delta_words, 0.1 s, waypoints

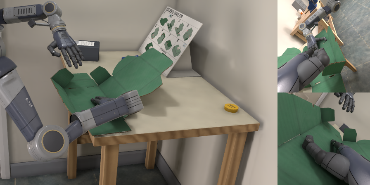R -74 635 1157, -14 95 29, -45 -32 83, 70, tips 94 65 66, 26 145 96, 4 156 99, -19 146 96, -42 122 86. L -263 500 1367, 11 99 -3, -54 9 84, 50, tips 46 -84 63, 27 -146 94, 4 -153 102, -18 -145 98, -40 -123 85. Base. Camera 1389, 4 40 92, 100 -9 0

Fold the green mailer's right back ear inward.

R down 14 near 3 tipnear 4 tipright 1 close 15t501497502i501493507m500492509r499496504l500497503 L left 40 up 18 near 57 tipnear 2 ccw 26 tipleft 3 close 1t500500500i500501501m499500500r500500500l500500500 B500500500
